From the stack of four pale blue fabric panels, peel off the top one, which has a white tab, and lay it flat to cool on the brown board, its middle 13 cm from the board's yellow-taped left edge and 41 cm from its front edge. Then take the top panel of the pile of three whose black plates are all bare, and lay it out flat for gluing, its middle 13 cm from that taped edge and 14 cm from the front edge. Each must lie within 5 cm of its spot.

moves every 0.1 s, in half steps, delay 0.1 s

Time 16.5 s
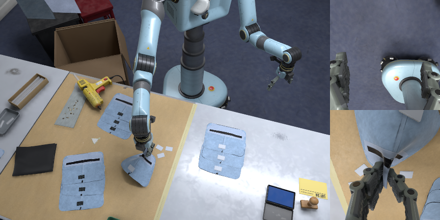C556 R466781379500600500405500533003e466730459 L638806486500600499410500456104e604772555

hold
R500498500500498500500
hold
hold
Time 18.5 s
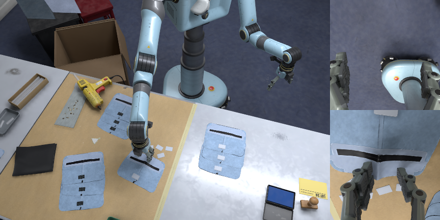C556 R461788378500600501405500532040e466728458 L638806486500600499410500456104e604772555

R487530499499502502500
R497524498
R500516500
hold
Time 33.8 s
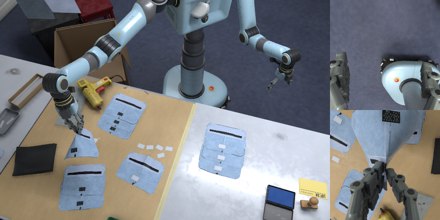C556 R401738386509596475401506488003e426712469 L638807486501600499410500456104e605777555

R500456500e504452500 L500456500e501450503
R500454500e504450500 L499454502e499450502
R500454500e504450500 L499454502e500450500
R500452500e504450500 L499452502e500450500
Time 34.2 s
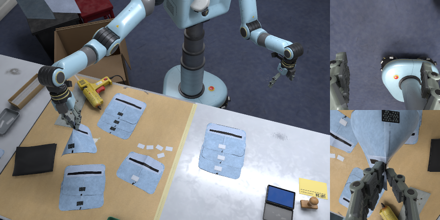C556 R401728386508596475401506488003e428699469 L638797486501600499410500456104e604765555

R500452500e504450500 L502454501e502450501
R499454502e504450500 L502456501e502450501
R499456502e502452501 L499456502e500452500
R502456501e504452500 L499456502e500452500
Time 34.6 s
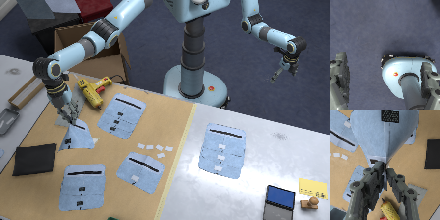C556 R401720386508596475401506488003e428691469 L639789486501600499410500456104e604757555

R502454501e504450500 L499456502e500452500
R500454500e504450500 L502454501502500501500e500450500
R500454500e503450499 L499454502e501452498
R500456500e503452499 L500456500e500454500
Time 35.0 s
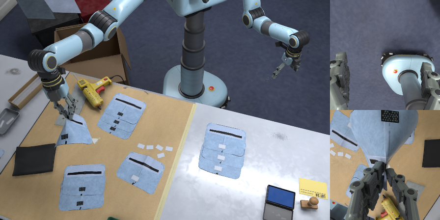C556 R401710386508596475401506488003e429679469 L639779486500600499410500456104e604745555

R500458500e502454501 L499460502e499456502
R499464502e501458503 L500466500e498456503
R499474502e501466503 L500474500e498462503
R500484500e499480502 L499486502e498478503
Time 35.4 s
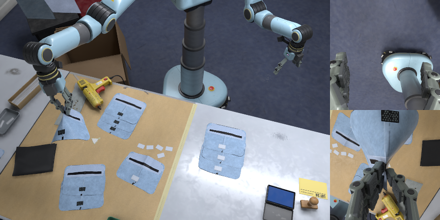C556 R401703386508596475401506488003e429672469 L638773486500600499410500456104e604738556

L499494502
hold
hold
hold
hold
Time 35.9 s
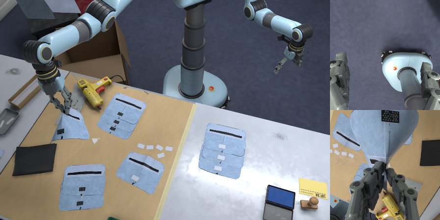C556 R401702386508596475401506488003e429670469 L638772486500600500410500456104e604735556

R501500503501500503500
R511508513500504507500
R529522526501506510500
R551538544507508509500
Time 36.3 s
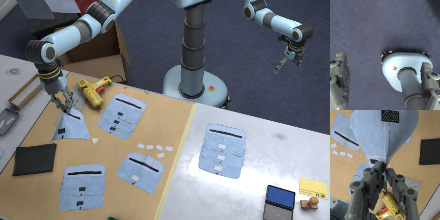C556 R403703387505597475401502490003e428672470 L638772486500600499410500456104e604735556

R569550557514508504500
R579556563516510500500
R581558564517512498500
R578558564517514498500
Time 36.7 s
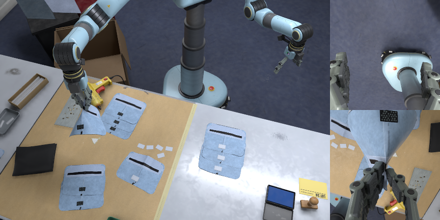C556 R416713398499598483400499496003e418683482 L638772486500600500410500456104e604735556

R576556563518514497500
R578556564518514497500
R578558564516516496500
R579558563514516496500
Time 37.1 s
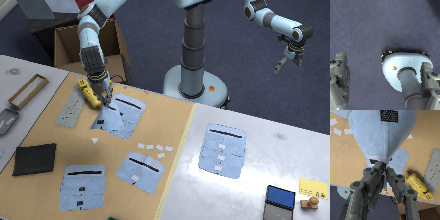C556 R432725411499600494400499506003e414687488 L638772486500600500410500456104e604735556

R577556562511516497500
R577556562506516497500
R577558562504516498500
R580558561501516498500
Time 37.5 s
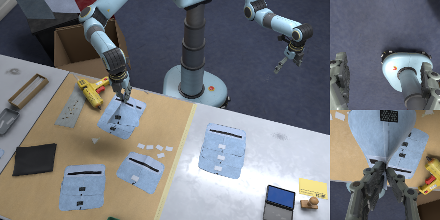C556 R449739424499600500402499519003e413694494 L638772486500600500410500456104e604735556

R580558561501514498500
R578556560501512498500
R577556559501512498500
R577558559501510498500
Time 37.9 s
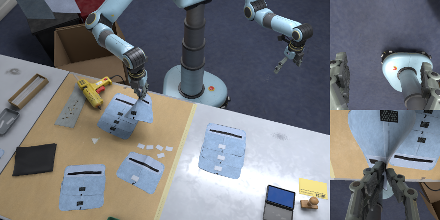C556 R465750436499600500404500528003e418707499 L638772486500600500410500456104e604735556

R575562558501508498500
R570568550
R563574539500502500500
R548576521
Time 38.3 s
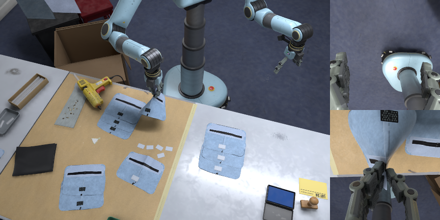C556 R478762445500600500405500531003e428721506 L638772486500600499410500456104e604735556

R532570505
R521552487
R519534476
R518524469
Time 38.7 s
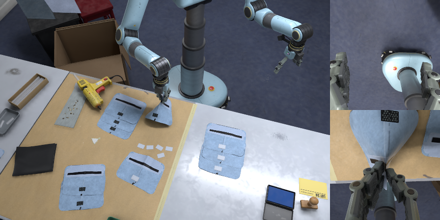C556 R484775445500600500405500531003e441733512 L638772486500600499410500456104e604735556

R514522471
R509524477
R502526485
R500518493
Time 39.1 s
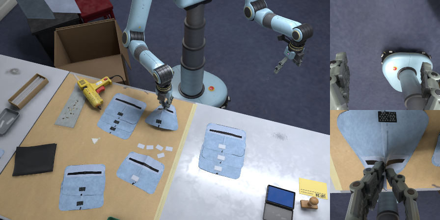C556 R487780440500600501405500531003e449735510 L638772486500600499410500456104e604735556

hold
R500500500
hold
hold
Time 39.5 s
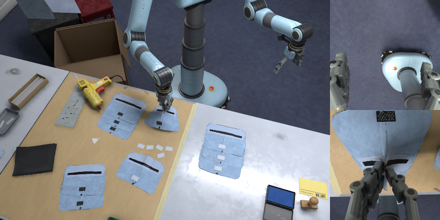C556 R487782439500600500405500531003e450736510 L638772486500600499410500456104e604735556

R501510503
R500520507
R502526508
R501520505500502500514
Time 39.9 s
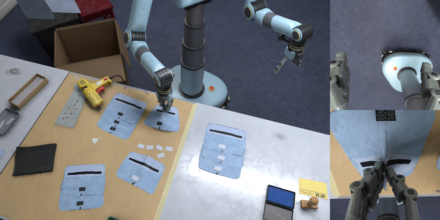C556 R487784440500600500405500531003e451736510 L638772486500600499410500456104e604735556

R501514505
R501508503500500500533
R501504503
hold
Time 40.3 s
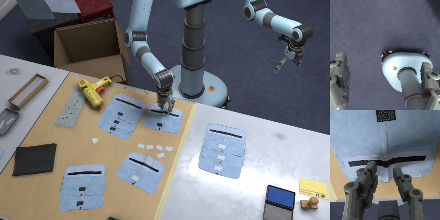C556 R487787441500600500405500532040e452737512 L638772486500600499410500456104e604735556

hold
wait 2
R490494506
R479490513
R467494520
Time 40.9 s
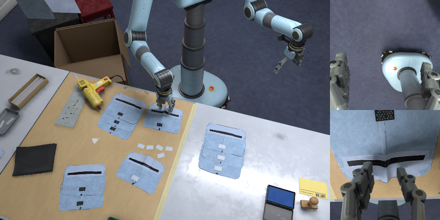C556 R486787441500600500405500532040e451737512 L638772486500600499410500456104e604735556

R465504521
R475522515
R489534507
R498536503
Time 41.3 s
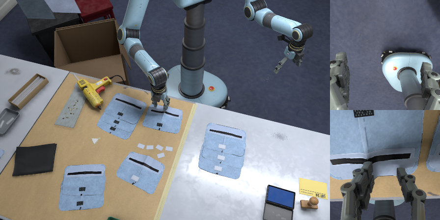C556 R480789445500600500405500532040e443735515 L638772486500600499410500456104e604735556

R499530502
R500518500
hold
hold
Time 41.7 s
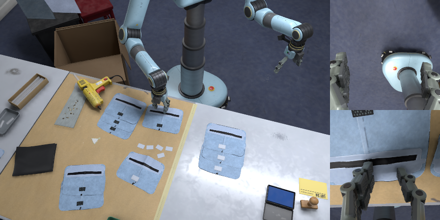C556 R480792445500600500405500532040e444736516 L638772487500600499410500456104e604735556

R499482502
R497450501500500500540
R499416497500500500540
R500404500500500500540
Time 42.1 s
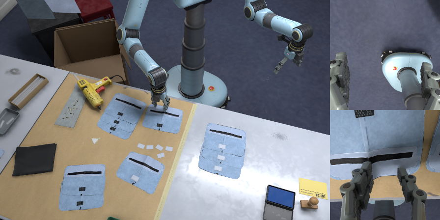C556 R480786445500600500405500532047e442735515 L638772486500600500410500456104e604736556

R502416501500500500540
R500442500502500501538
R500470500
hold
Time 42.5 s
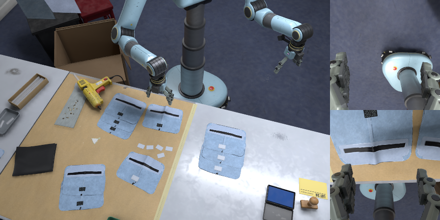C556 R480772445500600500405500532101e437730511 L638772486500600499410500456104e604735556

hold
hold
hold
hold
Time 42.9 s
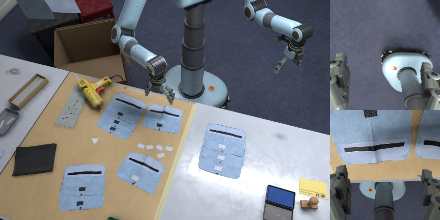C556 R480771445500600500405500532104e437730510 L638772486500600499410500456104e604735556

hold
hold
hold
hold
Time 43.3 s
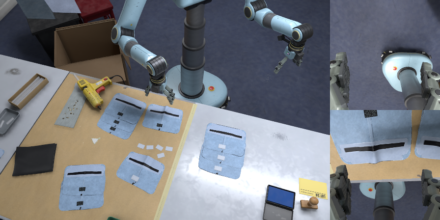C556 R480771445500600500405500532104e437730510 L638772486500600499410500456104e604735556

done
